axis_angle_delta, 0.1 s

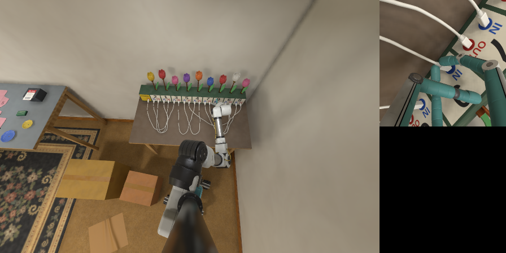R -25 -814 895, 27 -61 -75, 30 -68 67, 38, tips 0 53 154, 9 -5 196, -5 -11 194. Base. Head -72 66. Camera -13 -56 1992, 13 -39 -91, -95 -31 0

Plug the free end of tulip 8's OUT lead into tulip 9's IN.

position: 0.5 -1.3 0.2; rotation: -0.97 -0.22 -0.02 0.7; gripper: 2.3; thumb: 0.0 0.0 0.0; index: -1.3 0.9 -0.1; middle: 0.4 1.3 0.2
